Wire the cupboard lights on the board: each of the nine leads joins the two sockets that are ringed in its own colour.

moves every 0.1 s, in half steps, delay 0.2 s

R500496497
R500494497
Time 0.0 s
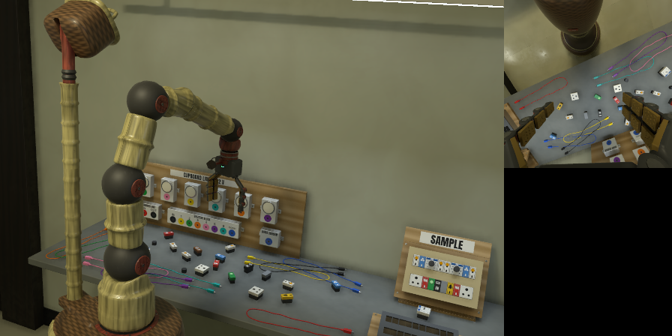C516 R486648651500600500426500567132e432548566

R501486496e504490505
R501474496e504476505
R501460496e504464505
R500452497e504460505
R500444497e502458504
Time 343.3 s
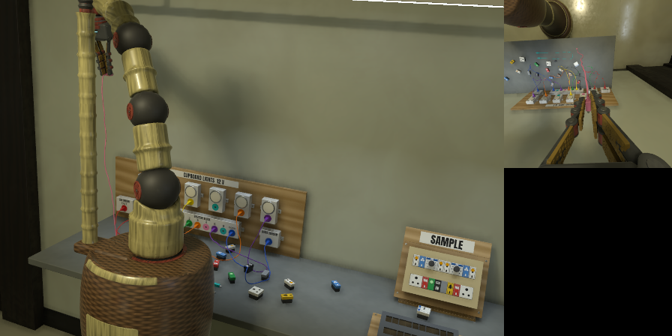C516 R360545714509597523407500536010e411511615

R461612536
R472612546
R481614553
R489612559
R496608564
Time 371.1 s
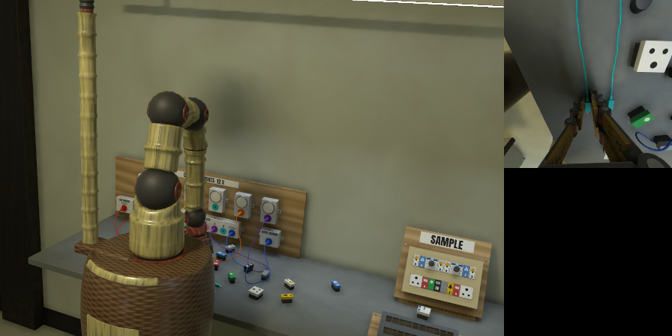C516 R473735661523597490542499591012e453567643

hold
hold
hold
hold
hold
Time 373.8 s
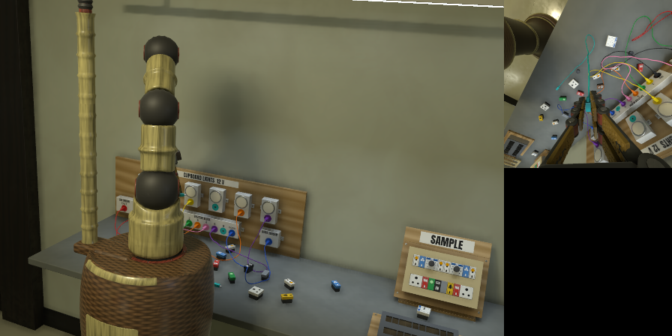C516 R434656709523597507468501595010e431520626

R539492620
R543510615
R548528611
R551554596
R551576576503498500500
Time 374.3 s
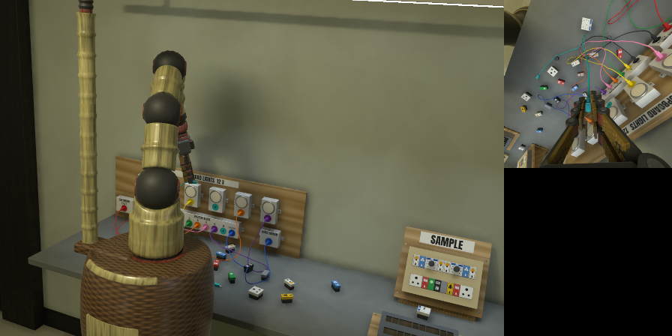C516 R443654742523597506468501595010e434532646

R549600545503488500500
R546612521506474499500
R545620496504450501500
R546620481503428500500
R547620470503416500500
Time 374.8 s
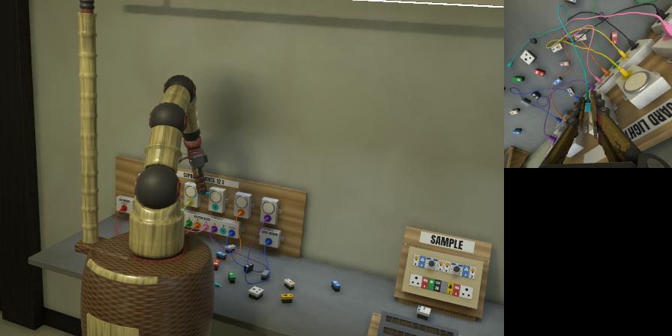C516 R456676760522597509460501591010e440552664

R546616460502416501500
R543600447502432501500
R537578443502450501500
R532558466501474498500
R530546499500490500500
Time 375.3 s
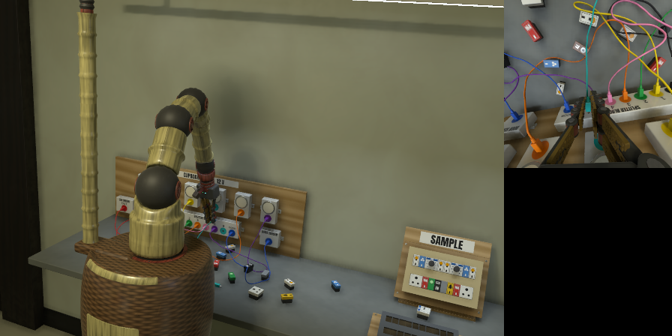C516 R468706753511597521412500547010e451562667

R526536526
R519524531500500500500
R512508521
R505498504
hold
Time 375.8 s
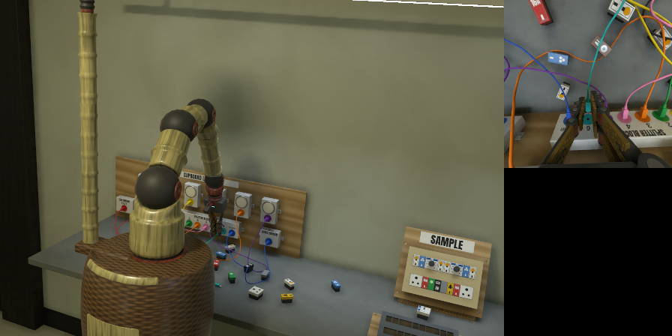C516 R475719754508597522407500536010e457572670

hold
hold
hold
hold
hold
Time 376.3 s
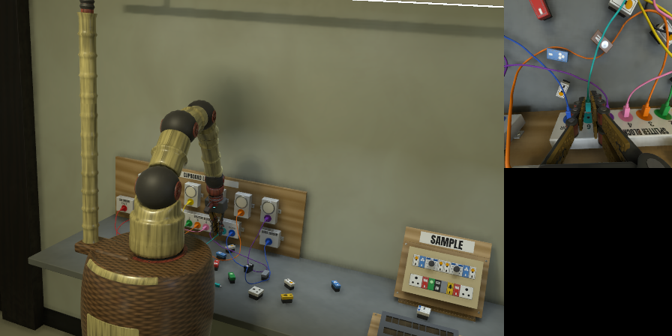C516 R475719755509597523407500536010e457572670

hold
hold
hold
hold
R501494498
hold
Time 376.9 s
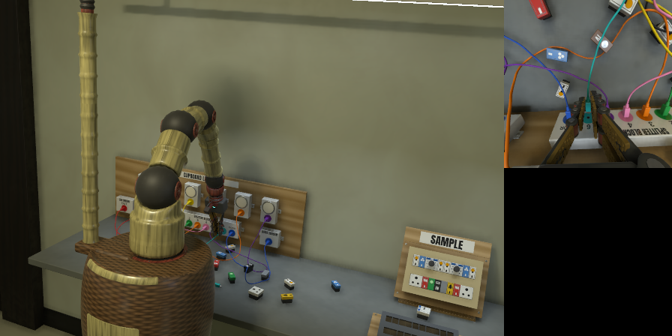C516 R475719755509597523407500536010e457572671

hold
hold
R506498505500498500500
R512500514
R511500515500498500500
R508496513
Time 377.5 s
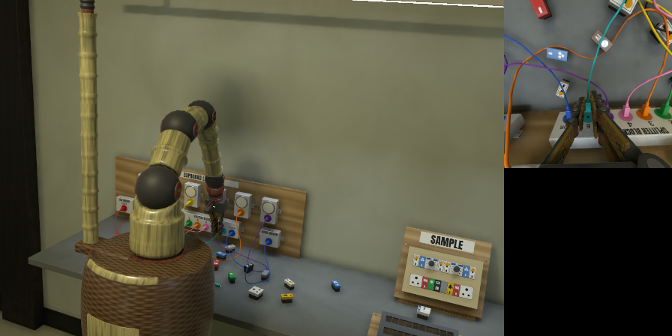C516 R475719755509597523407500536010e457573671

R505494511
R506494509
R508494513
R508494516
R510492520
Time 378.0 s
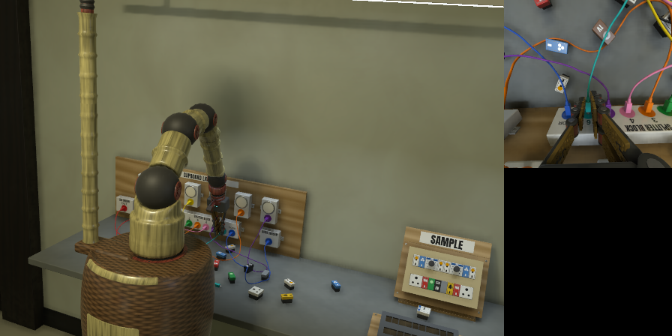C516 R477719759508597522406500535010e458575672

R511492523
R513492527
R513490529
R511490525
hold
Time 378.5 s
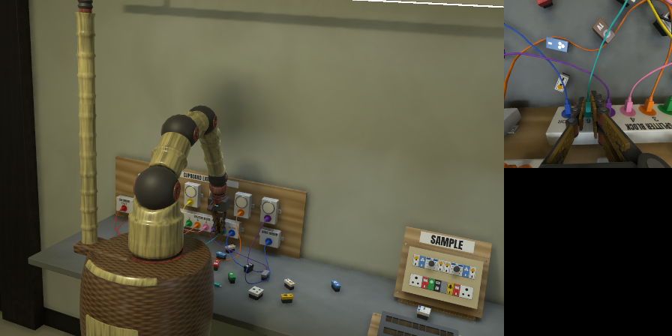C516 R477719760508598520406500535010e459578673

R506492512
R502494504
R500494497
R499496492
hold
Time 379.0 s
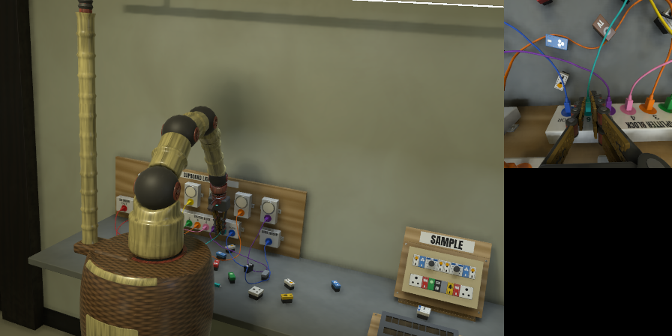C516 R478719760508598521406500535010e459578673

hold
R500494493500500500522
hold
hold
hold
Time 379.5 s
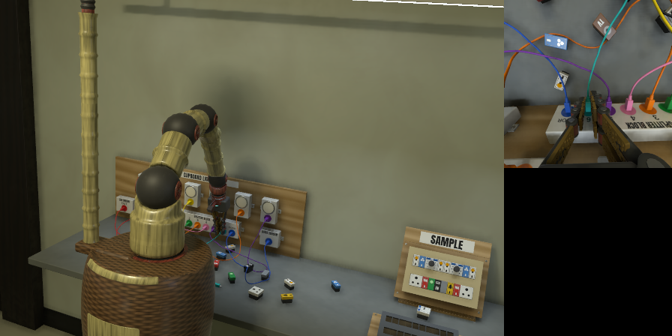C516 R478720760509597522406500535010e458576672

hold
hold
R501498498
hold
hold
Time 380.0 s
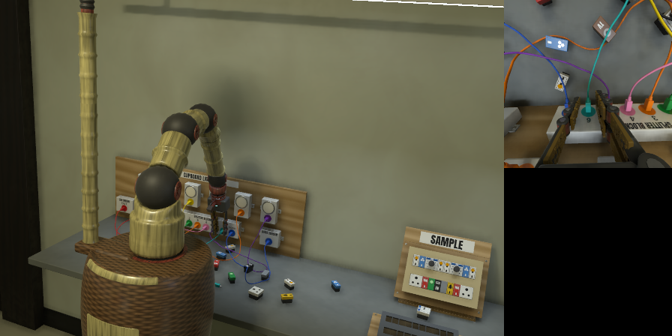C516 R477719760509597522406500535032e458575672

hold
R498464489
R494428481500502500500
R490394473503506500500
R486386458500512500500
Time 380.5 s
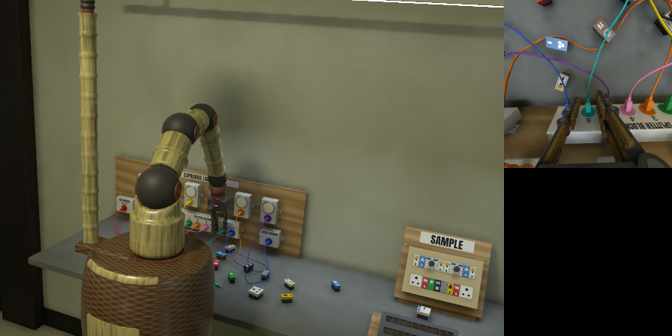C516 R477718759508597522406500535032e458574671

R488396437500526500500
R490420414499542502500
R495460390499558502500
R501490382497568500500
R503520379497574500500e490486480
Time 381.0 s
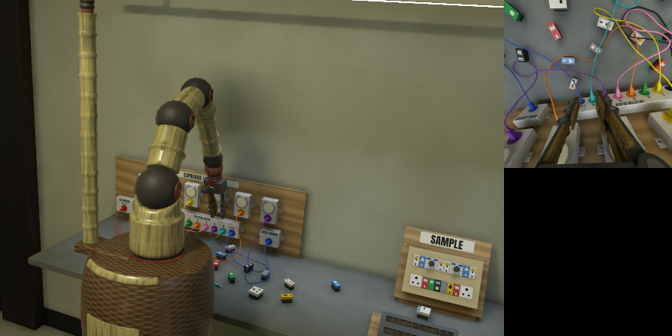C516 R474693746513597522414500551032e454550658

R504534385499576502500e493500490
R503538386499578502500e492506494
R503536386497578500500
R504528385498578499500
R503530379498576499500
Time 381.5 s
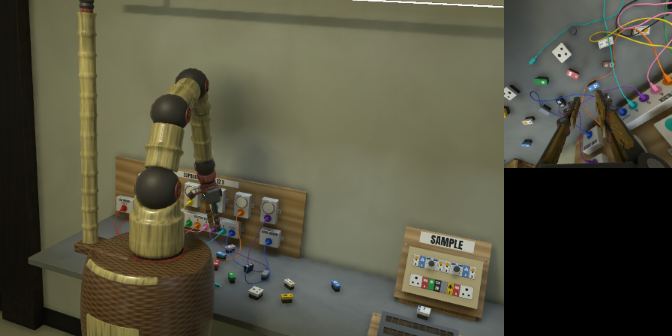C516 R475697716522597510463499593032e451544650

R505534377500570500500
R507540384500562500500
R508548397499550502500
R504554416499536502500
R502556442
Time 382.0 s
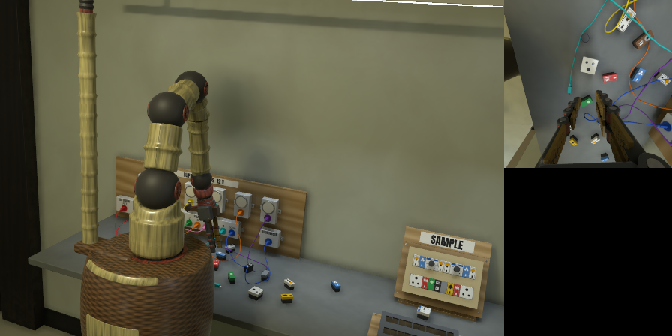C516 R476707686523597495527499596032e452546644

R502550467498506499500
R501528486
hold
R500496497
hold
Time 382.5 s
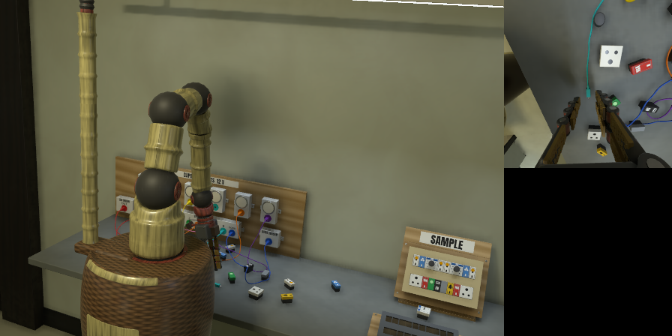C516 R477720673522597489543500590032e455555645

hold
hold
hold
hold
R501498498
hold
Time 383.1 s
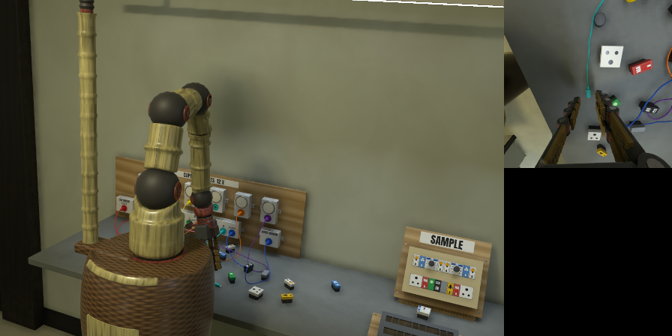C516 R477720673522597490543500590032e454555645

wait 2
R505518496502500501490
R507542497
R507558497
R504556498
R501546496
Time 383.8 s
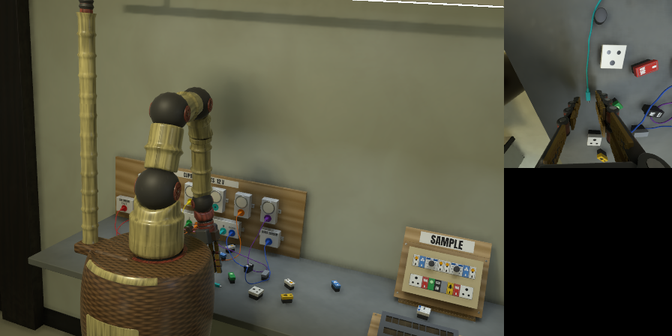C516 R477726673522597490543500590032e456558647

R499532494
R500514497
hold
R501502496500498500477
hold
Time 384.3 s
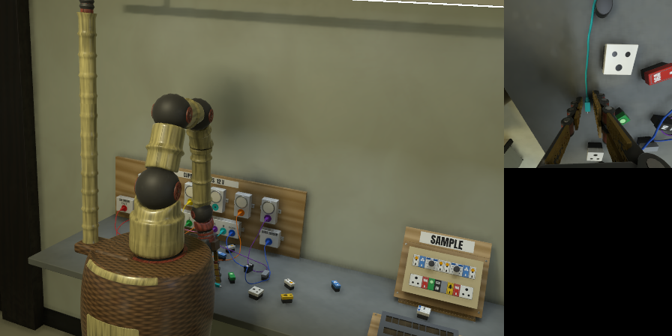C516 R478735673522597490543499590022e456568649

hold
hold
hold
hold
hold
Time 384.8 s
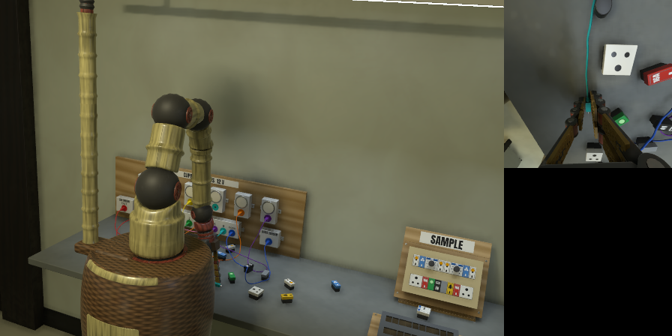C516 R478735674522597491542499591011e456568649

hold
hold
hold
hold
hold
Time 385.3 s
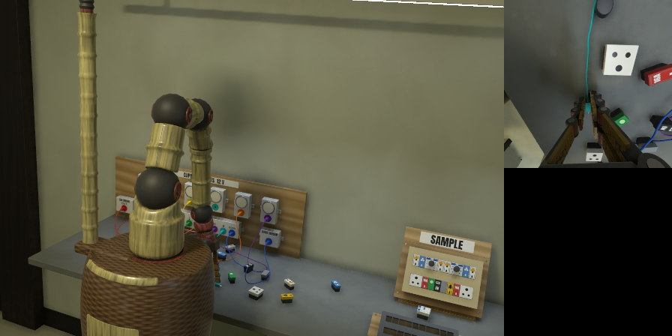C516 R478735673522597491542499591010e456568649

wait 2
R492474494
R479446495500498500500
R457418498503490500500
R436406496500480500500
R421402500499466502500
R413404504497454500500
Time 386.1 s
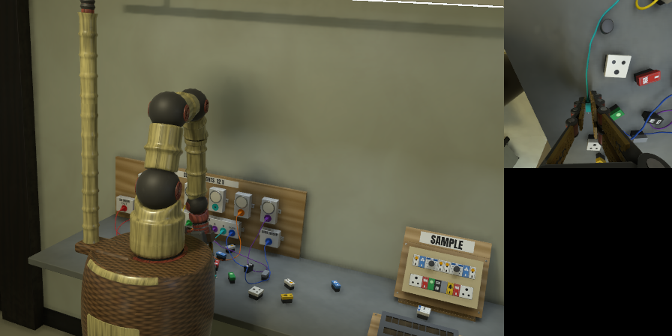C516 R471724673523597493537498593010e452560645

R411408507497444500500
R411410507499438502500
R411410507499434502500
R411408510497432500500
R415408515497430500500
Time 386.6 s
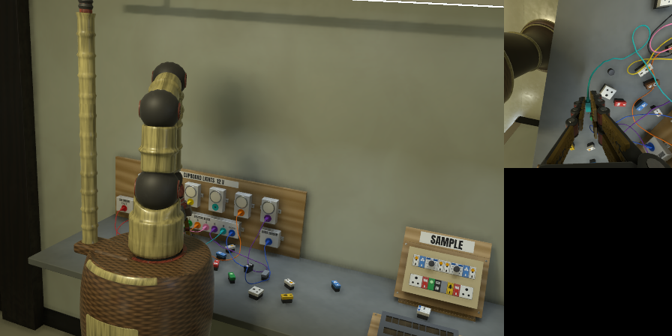C516 R448700675524597504492498600010e436539632

R417408519499430502500
R421408524499430502500
R423408528499432502500
R427408533497436500500
R429406540498442499500
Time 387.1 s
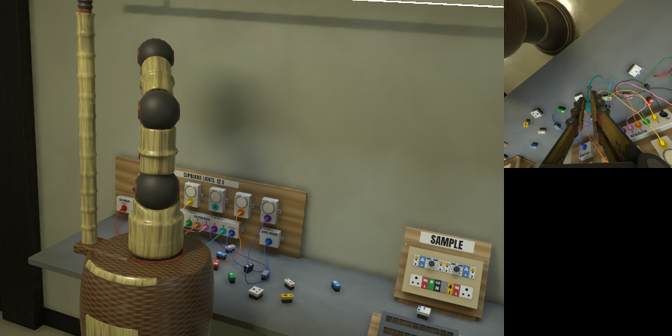C516 R426676680519597517435499576010e428521616

R435406552500448500500
R442410564499456502500
R453414579499472502500
R465422593500488500500
R486436605502496501500
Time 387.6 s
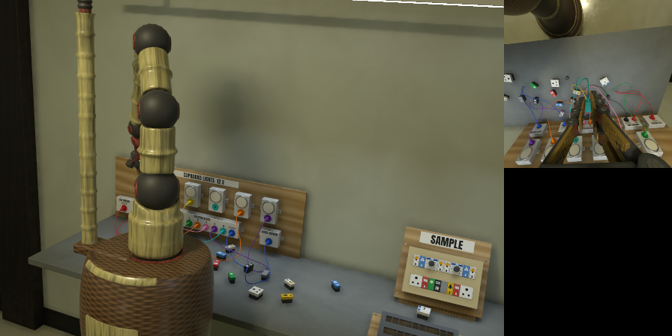C516 R408653693509597522408500538010e427511608

R508452612
R536476610
R560500605
R578522593
R588536583
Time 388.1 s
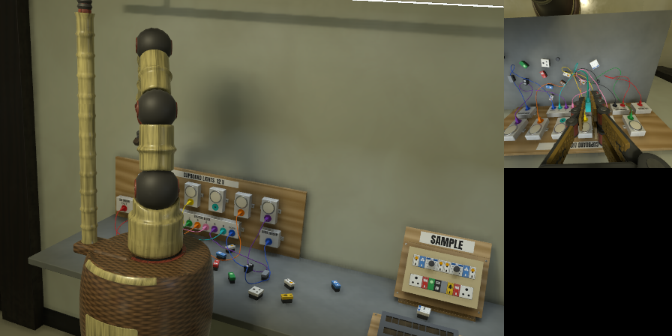C516 R409641722508597522407500536010e426514620

R592546571
R593554562
R593566552
R591576541
R587586526
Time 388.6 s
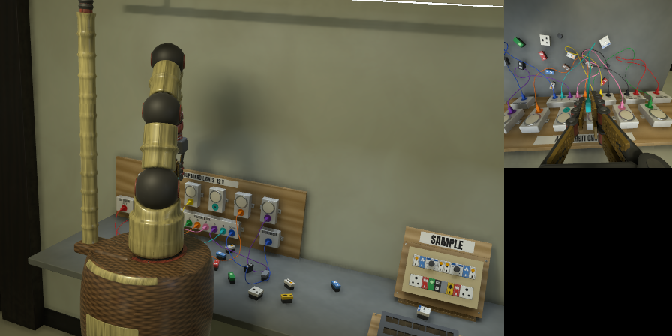C516 R432653743508597522406499535010e433525639

R584592514
R579598507
R572594510
R561582522
R550564533
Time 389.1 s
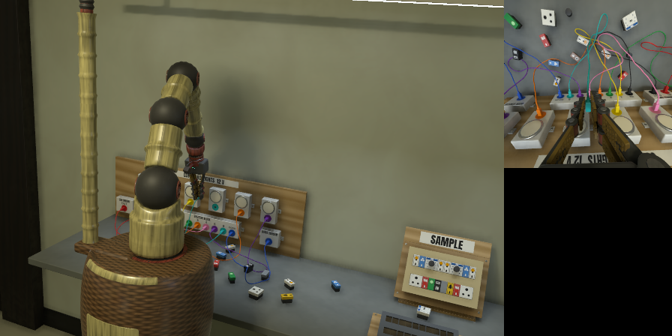C516 R454677750508597522407499535010e443539654

R535544537
R523526534
R512508518
R505498504
hold
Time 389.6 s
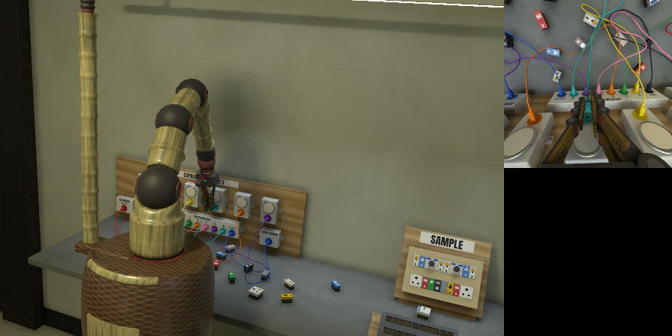C516 R464691760508597523407500536010e449553664

hold
hold
hold
hold
hold
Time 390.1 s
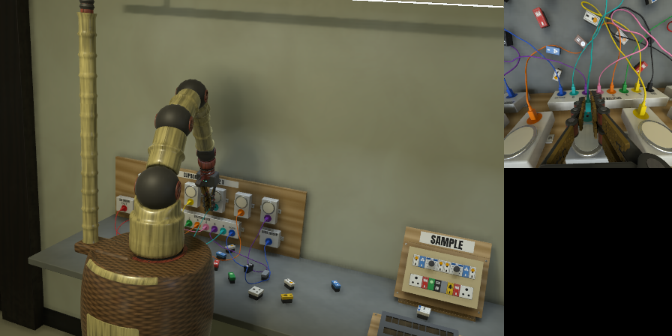C516 R464691760508597523407500536010e450554665

hold
hold
hold
R501496496
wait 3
R506498502500498500500
R511502505500496500500
R511502508500496500500
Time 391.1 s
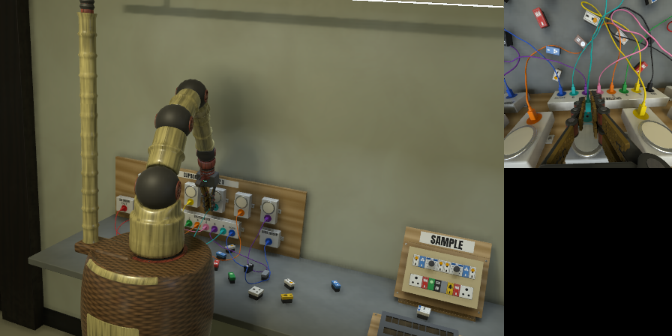C516 R464691760508597523407500536010e450554664

R510498510
R507494510
R505494506
R504494508
R506494512
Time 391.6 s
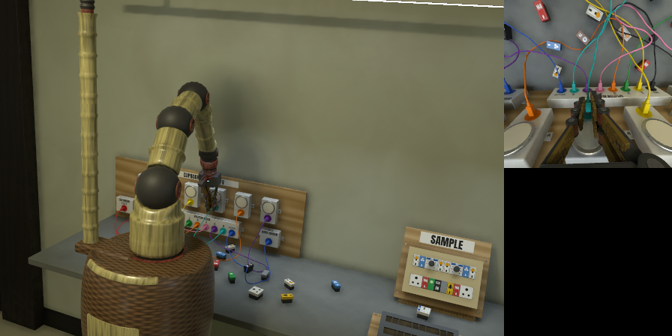C516 R466692762508597523406500533010e451556666

R507492515
R508492516
R509492519
R508490516
R509490519
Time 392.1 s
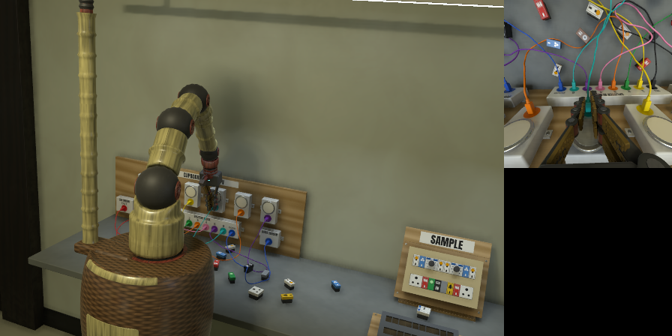C516 R467692764508597522406500533010e451558667

R508490516
R504492508
R502494501
R499496494
R498496489
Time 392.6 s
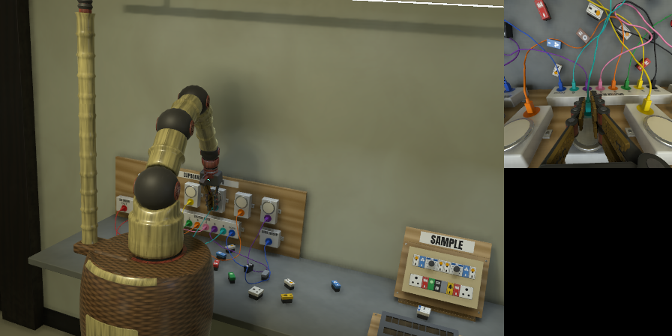C516 R467692764507598521406500533010e452559668

R498496489
hold
hold
R500494493500500500500
hold
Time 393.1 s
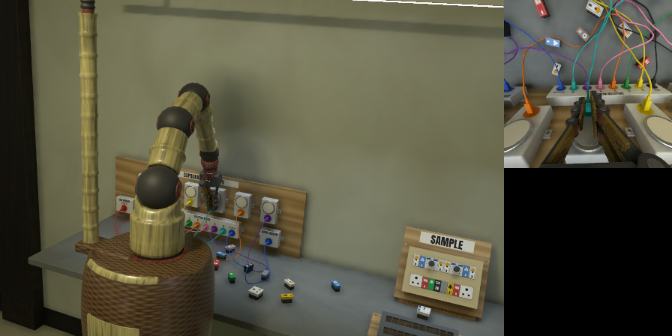C516 R467692764508597524406500533010e451557666

hold
hold
R500494493500500500522
hold
hold
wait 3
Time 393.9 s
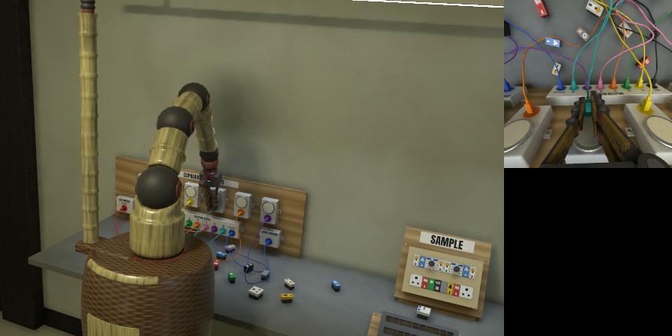C516 R467692764508597524406500533011e451557666

hold
hold
hold
hold
hold
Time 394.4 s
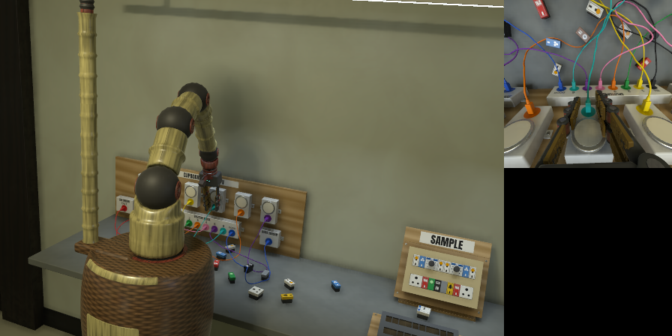C516 R466692764508597524406500533032e451557666

hold
hold
R501496498
hold
hold
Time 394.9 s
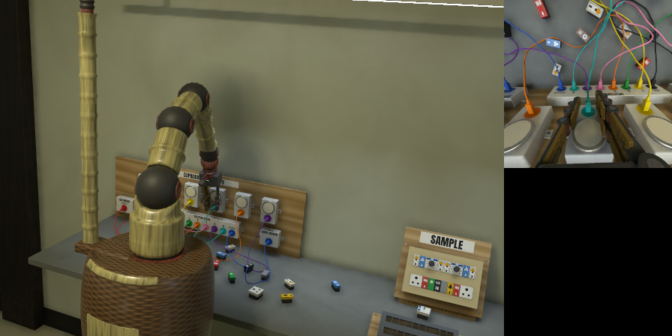C516 R466692764508597524406500533032e451557666

hold
R498472489
R494446481
R492414474
R492404467
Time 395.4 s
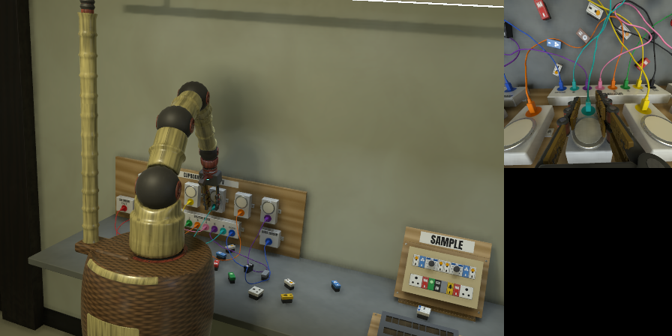C516 R466689763508597524406500533032e451555666

R490404459
R489418443497502500500
R487428419
R487436399
R484442385497502500500
